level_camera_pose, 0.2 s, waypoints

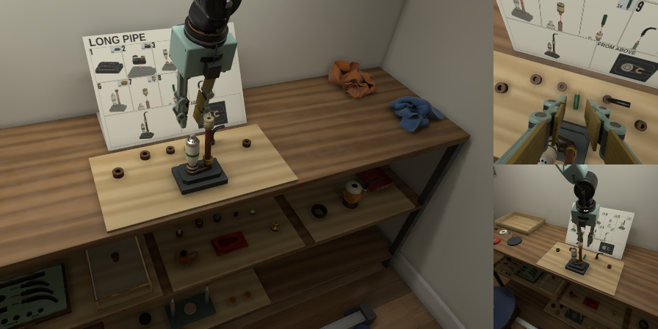R -88 587 816, -15 98 15, 84 4 54, 33. Camera 732, 6 67 74, 100 -9 0
R478647454485598515584504554033

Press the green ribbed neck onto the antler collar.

R478658454498600502585500552033
